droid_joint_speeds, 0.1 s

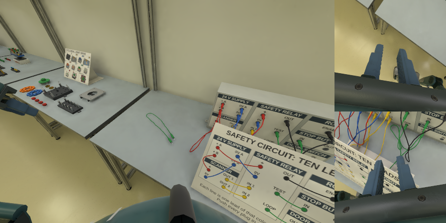R joints 104 127 -78 128 106 -74 -11, 290 -463 345, 62 15 -77, 24 -97 0, 22. L joints 114 102 -82 127 94 -95 26, 339 424 366, 44 -1 -90, -1 -100 0, 25. Torso joints 496. Base. Head 5 40. Camera 114 9 584, 76 6 -64, 9 -100 0

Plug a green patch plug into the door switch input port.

[-0.02, -0.07, 0.08, 0.10, -0.05, -0.01, 0.17, 0.80, -0.04, 0.05, -0.07, -0.11, -0.03, 0.08, -0.14, 0.78, 0.000, 0.024, 0.029, 0.15, 0.00, 0.00]
